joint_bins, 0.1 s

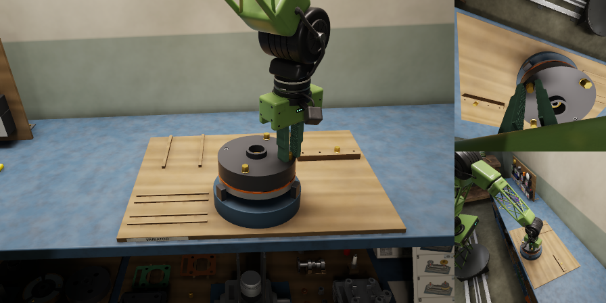R joints 13 33 101 0 46 102, 821 -181 129, 0 -1 -100, -91 42 0, 19. Torso joints 577. Base. Camera 218 -441 538, 71 48 -51, 54 -84 -4

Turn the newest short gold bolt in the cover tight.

128 128 128 128 129 96 47 128 128 128 128
